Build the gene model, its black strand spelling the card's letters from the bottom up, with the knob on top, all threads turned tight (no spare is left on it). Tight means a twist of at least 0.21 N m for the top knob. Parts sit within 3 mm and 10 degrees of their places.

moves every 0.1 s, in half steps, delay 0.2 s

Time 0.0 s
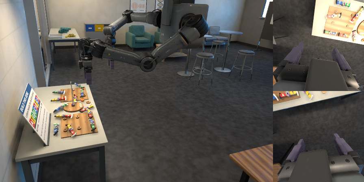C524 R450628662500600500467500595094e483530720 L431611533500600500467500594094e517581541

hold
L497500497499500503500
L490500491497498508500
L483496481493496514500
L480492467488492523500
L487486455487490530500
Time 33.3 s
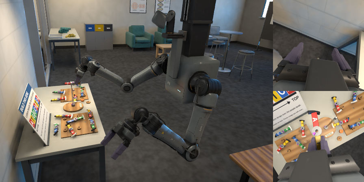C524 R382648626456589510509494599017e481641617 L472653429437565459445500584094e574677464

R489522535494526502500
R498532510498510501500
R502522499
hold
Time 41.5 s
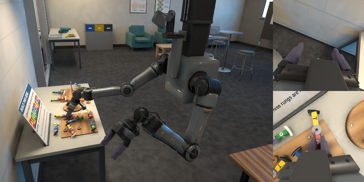C524 R372710594454589502506501600017e486649596 L472653429437565459445500584094e574677465

R502428514
R503406533
R506396554500498500500
R508396569502496499500
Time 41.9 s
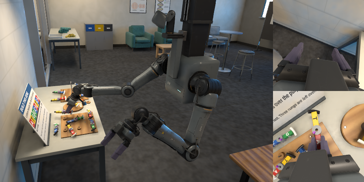C524 R372695597454589501505501600017e488651598 L472653429437565459445500584094e574677465

R509400577502496499500
R509400581
R509400581499496498500
R508402579501496497500
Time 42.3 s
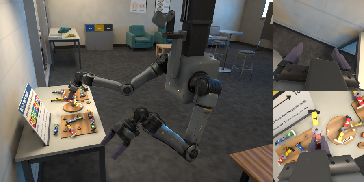C524 R374673613454589501503500600017e486649606 L472653429437565459445500584094e574677465

R510402579502496499500
R510406579
R510426574502496499500
R509452566
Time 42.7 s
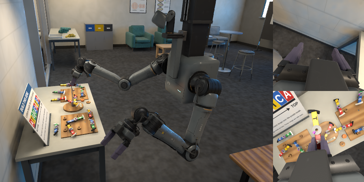C524 R376654629454589500500500600017e482644612 L472653429437565459445500584094e574677465

R504490540
R501520513
R502522499
R499506498500500500500
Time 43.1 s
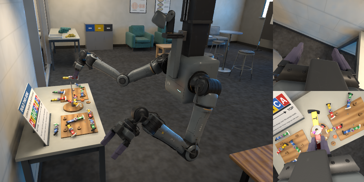C524 R377648640455589500498499600017e480639618 L472653430437565459445500584094e574677465

R498498501
hold
hold
hold
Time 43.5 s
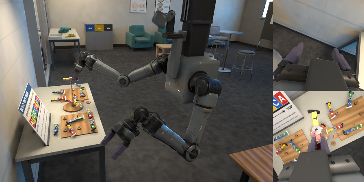C524 R377648640455589500498499600017e480639618 L472653429437565459445500584094e574677465

R500502500
R500506500
R500510500
R500510500
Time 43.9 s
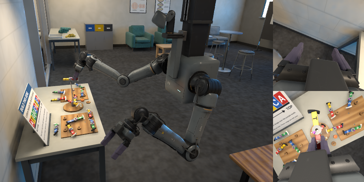C524 R377649640455589500498499600017e480639618 L472653429437565459445500584094e574677465

R500512500
R500512500
R500510500
R500510500
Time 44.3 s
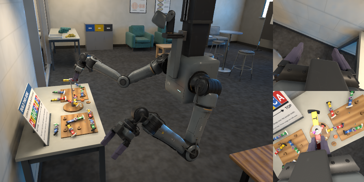C524 R377652640455589500498499600017e481640617 L472653429437565459445500584094e574677465

R499510498
R499510498499498503500
R500512500500498504500
R500510500
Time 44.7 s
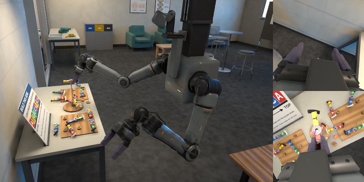C524 R377654640455589500498499600017e481641617 L472653429437565459445500584094e574677465

hold
hold
hold
hold
R500518500499500507500
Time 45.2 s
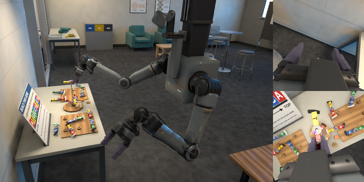C524 R377655640453588499498499600017e482643616 L472653429437565459445500584094e574677465

R503542501499500509500
R502566499501500506500
R500580500
R500586500
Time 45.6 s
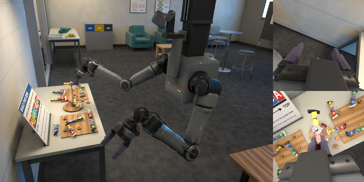C524 R378661640450586499497500600017e485647615 L472653429437565459445500584094e574677465

R500588500
R500586500e513516486
R502584499
R500570500
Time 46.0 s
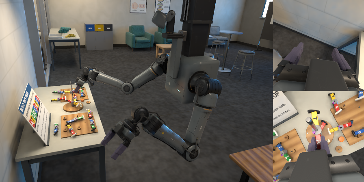C524 R378683640449586499497500600017e489653612 L472653429437565459445500584094e574677465

R500556500
R500536500
R500522500
R500514500
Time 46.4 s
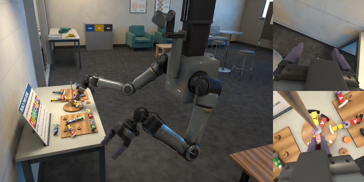C524 R378696640449586499498499600017e491655611 L472653429437565459445500584094e574677464

R500510500
hold
hold
R500502500500500500510
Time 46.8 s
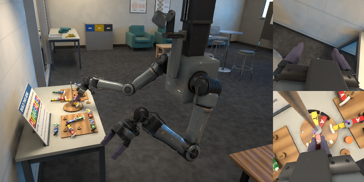C524 R378698640449586499498500600017e491655611 L472653429437565459445500584094e574676464

hold
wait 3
R500498500
R502494499
R511482500500502500500
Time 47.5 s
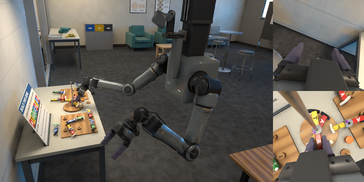C524 R378698640449586499498500600027e491655611 L472653429437565459445500584094e574677464

R523470508499504498500
R547460534499512494500
R570458566499520487505
R579472594500526485500
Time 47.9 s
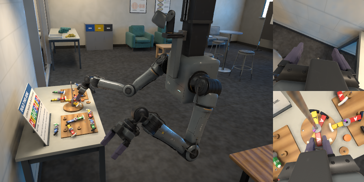C524 R381693641450586500500500600026e494658611 L472653429437565459445500584094e574677465

R579490610500528485500
R578500617500528485500
R579502619503530486500
R577502619505530487500
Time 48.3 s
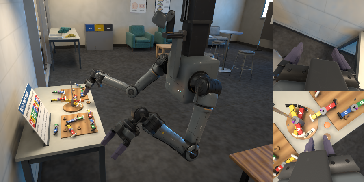C524 R396688659459591508517499599032e499661619 L472653429437565459445500584094e574677465

R576504617505530487500
R578504617505532487500
R578504617506532489500
R576502617507532491500
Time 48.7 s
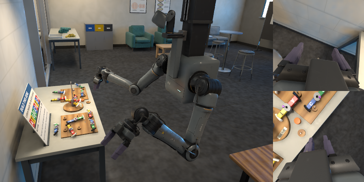C524 R415689689473594520541493591032e506661637 L472653429437565459445500584094e574677465

R575502616509532492500
R575502616509530492500
R577502615509530492500
R578502617512530493500
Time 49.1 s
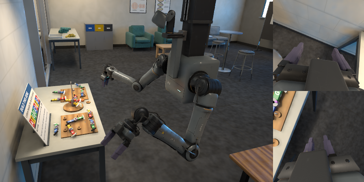C524 R430690712484594529559485579032e511659646 L472653429437565459445500584094e574677465

R575502616513528495500
R572500606513528495500
R562500593514526496500
R544500568512520497500
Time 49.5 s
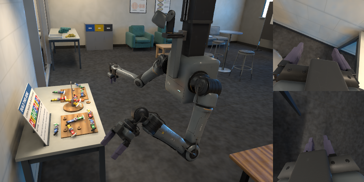C524 R449690740498592540576475560032e515652660 L472653429437565459445500584094e574677465

R525500539507514497500
R511500515504508498500
R502500504
hold
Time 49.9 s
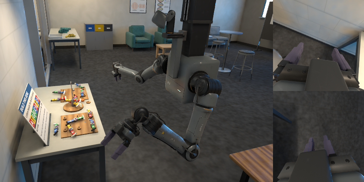C524 R458690753506589546582470548032e515648664 L472653429437565459445500584094e574677465

hold
hold
hold
B499497503
B497491511
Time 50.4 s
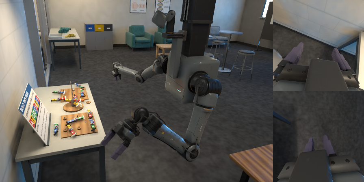C524 R458690754506588546583470547032e515647664 L472653429437565459445500584094e574677465

B494482523
B490472534
B488463545
B486456554
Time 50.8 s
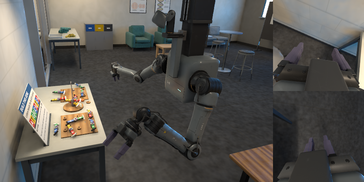C524 R448691752504588546581470551032e508647667 L478653429439565456441500581094e579677472

B484449562
B483444569
B483441573
B482438576
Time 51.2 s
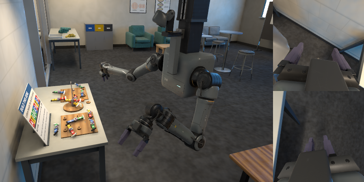C524 R419690749497588547572470562032e493647672 L496653434446565447430500572094e589677488

B482438576
B482439575
B483442571
B484446566
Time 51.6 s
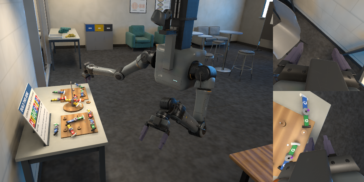C524 R375690734487588545556469577032e465647676 L523653445459565436416500554094e601677520

B485452559
B487459551
B489467542
B492476531
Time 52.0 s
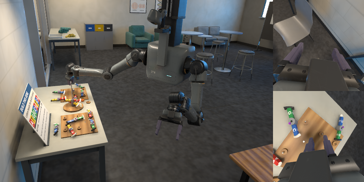C524 R340690713478588541539469587032e440647674 L544653460473565429406500535094e605677549

B494486519
B498495507
hold
hold
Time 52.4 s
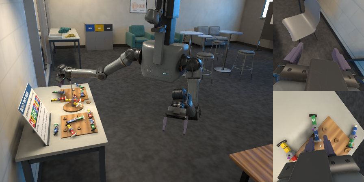C524 R325690699474588539530469590032e428647671 L553653469481565427403500526094e605677563

hold
hold
hold
hold
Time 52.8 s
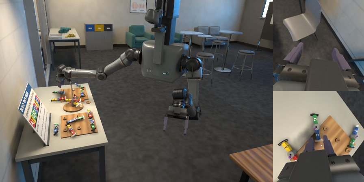C524 R325690699474588538530470590032e428647671 L554653468481565427403500525094e605677563

hold
R502510499
R504520498
R504536498
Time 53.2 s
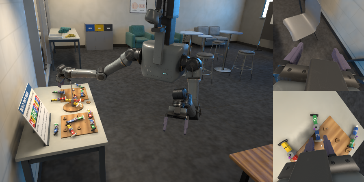C524 R325690699474588538530470590032e428647671 L554653468481565427403500525094e605677563

R503544501
R501534502
R498520505
R497510503
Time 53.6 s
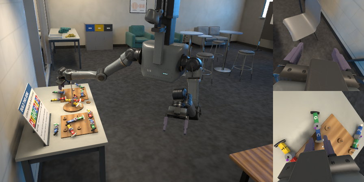C524 R326698699474588538530470590032e429649670 L554653469481565427403500525094e605677563

hold
R500500500
hold
R499502503
R493516509501502502500
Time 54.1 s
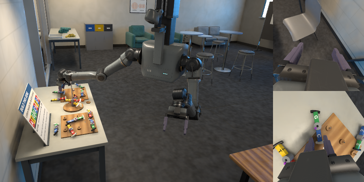C524 R325700699474588538530470590032e428649669 L553653469481565427403500525094e605677563

R489530515
R489534515498500501500
R491530515
R494524511
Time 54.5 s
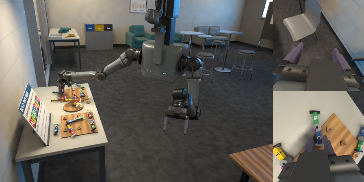C524 R324704701473588539531469590032e427647669 L554653469481565427403500525094e605677563

R494516507
R497508503
R498504501
hold
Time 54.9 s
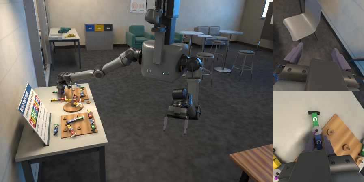C524 R322709704473588538531470590032e424642668 L553653469481565427403500525094e605677563

hold
hold
R501500502500500500468
hold
R500500500
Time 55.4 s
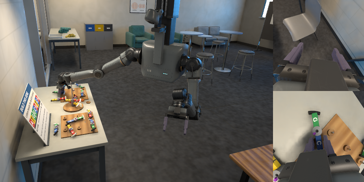C524 R322710704473588538531470590032e423641668 L553653469481565427403500525094e605677563

hold
hold
hold
hold
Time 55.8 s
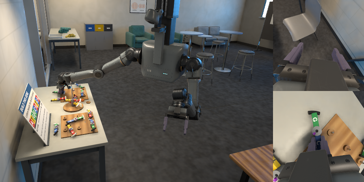C524 R322710704473588538531470590017e423641668 L554653469481565427403500525094e605677563

hold
R500498500 L500498500
R500490500e497488499 L500492500e500492500
R500480500e497476499 L500482500e500480500
R498470501e498468501 L500472500e503470501
R500464500e501464502 L500464500e500464500
R500456500e503462501 L500456500e497458499
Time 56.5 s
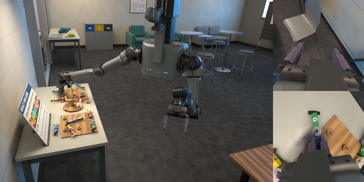C524 R322707704473588538531470590017e423639668 L554650469481565427403500525094e605674563

R500448500e503462501 L500448500e494456496
R500450500e503462501 L500450500e494458496
R500454500e501462502 L498454501e497458497
R502458499e500460500 L500458500e499460498
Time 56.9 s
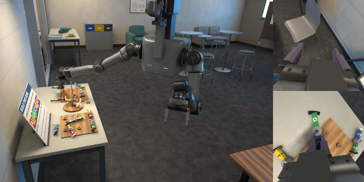C524 R322695704473588538531470590017e424629668 L554638469481565427403500525094e604663562

R502462499e499458498 L500462500e503460501
R499462498e498456501 L500462500e503460501
R500460500e499458503 L500460500e500460500
R500456500e501460502 L500458500e497458499
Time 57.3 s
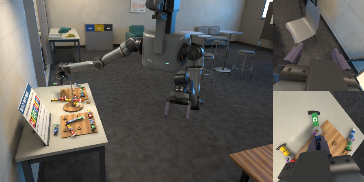C524 R322686704473588538531470590017e424620668 L554629469481565427403500525094e604654562

R500460500e500458500 L500460500e500458500
R500460500e498456501 L500458500e502458499
R500456500e500458500 L500458500e500458500
R500456500e500458500 L500458500e500458500
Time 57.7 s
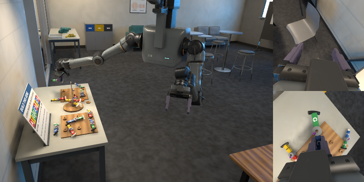C524 R322677704473588538531470590017e424610668 L554620469481565427403500525094e604645562

R500458500e500456500 L500458500e500458500
R500456500e500456500 L500456500e499458498
R500458500e500458500 L500458500e500458500
R500458500e500458500 L500460500e500458500
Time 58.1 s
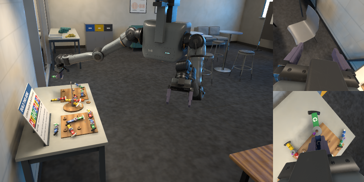C524 R322667704473588538531470590017e424601668 L554610469481565427403500525094e604635562

R500460500e498456501 L500460500e503458501
R500458500e498456501 L500458500e502458499
R500458500e500458500 L500458500e500458500
R500460500e498456501 L500462500e503458501
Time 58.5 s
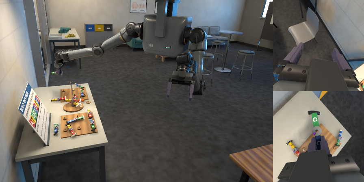C524 R322658704473588538531470590017e424591668 L554601469481565427403500525094e604626562

R500468500e497452499 L500468500e508460503
R500476500e497462499 L500478500e508470503
R500486500e498482501 L500486500e503484501
Re500498500
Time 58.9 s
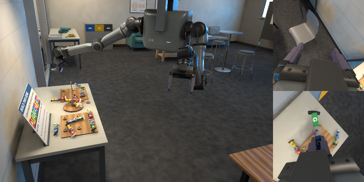C524 R322651704473588538531470590017e423584668 L554594469481565427403500525094e605619563

hold
hold
hold
hold
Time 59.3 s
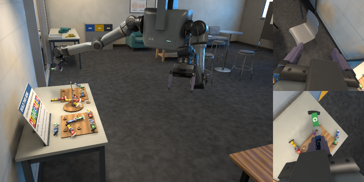C524 R322650704473588538531470590017e423582668 L554593469481565427403500525094e605617563

R509498485497492497500
R523496468494482496500
R545496448490476496500 L500500500
R559492435487472495500
R569488423484466494500
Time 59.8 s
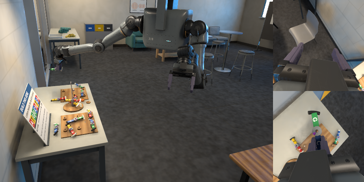C524 R326649699472590533522473594017e432593668 L553593469481565427403500525094e605617563

R582486406482458494500
R592486394481454497500
R596486389482452499500
R594484388482450503500
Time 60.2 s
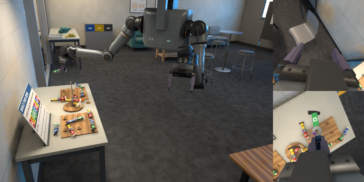C524 R340647684469594516498483598017e446607665 L553593469481565427403500525094e605617563

R594482388481452506500
R591488392482454508500
R581504400485456511500
R562522421487464510500
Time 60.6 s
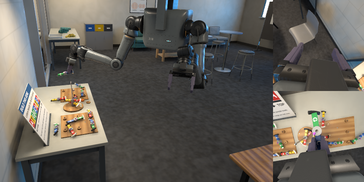C524 R361643660465593491463495593017e465617647 L553593469481565427403500525094e605617563

R530532459492480506500
R508530488
R500516500500498500500
hold
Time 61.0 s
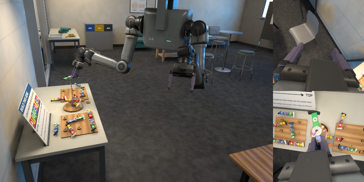C524 R375648644464589473440500580017e478616626 L554593468481565427403500525094e605617563

hold
hold
R500502500
R499504498
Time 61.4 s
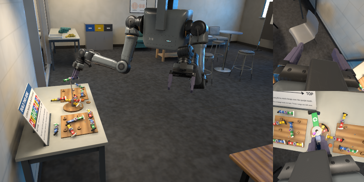C524 R375649644464589473440500580017e478616626 L553593469481565427403500525094e605617563

R499508498
R500510500
R500510500
R500510500
